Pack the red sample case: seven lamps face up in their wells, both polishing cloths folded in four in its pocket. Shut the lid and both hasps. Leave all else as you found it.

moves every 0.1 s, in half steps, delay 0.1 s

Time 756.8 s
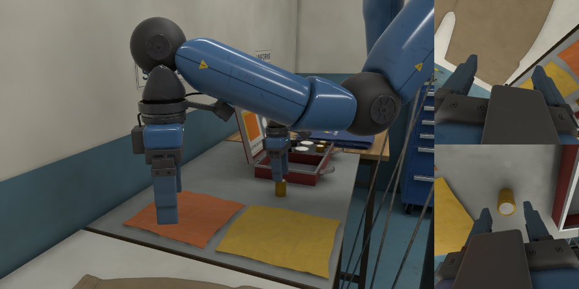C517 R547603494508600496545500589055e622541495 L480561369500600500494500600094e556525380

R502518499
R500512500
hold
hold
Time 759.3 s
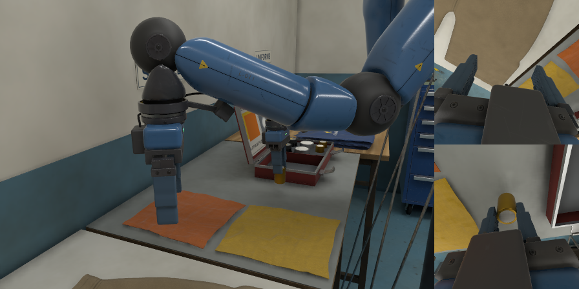C517 R545594500508600496545500589033e620541493 L480561369500600500494500600094e556525380

R488476583
R495484587
R505490587
R511492588
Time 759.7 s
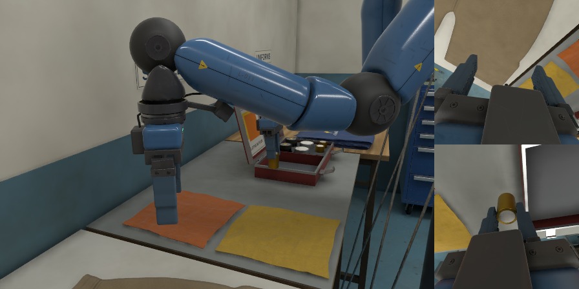C517 R544590518508600496545500589033e614542491 L480561369500600500494500600094e556525380

R521494585
R529496582
R540498577
R549498573
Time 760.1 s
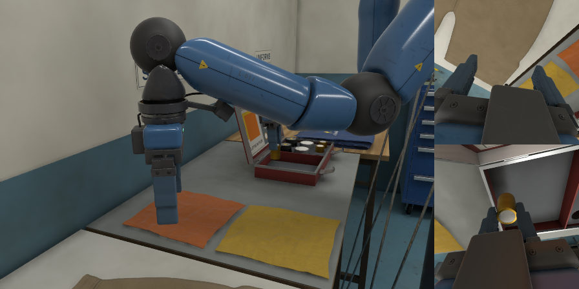C517 R551589536508600496545501589033e609543491 L480561369500600500494500600094e556525380

R555498571
R559498569
R560498568
R562498564
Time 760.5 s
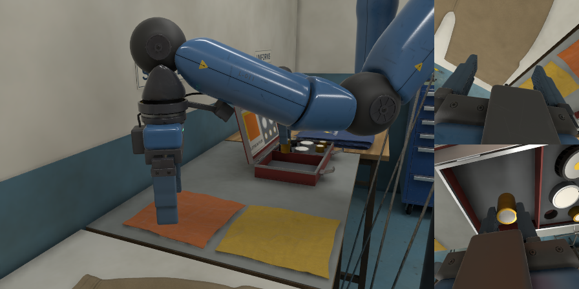C517 R564589551507600496545501589033e607543491 L480561369500600500494500600094e556525380

R568500555
R575502543
R582504525
R586506510
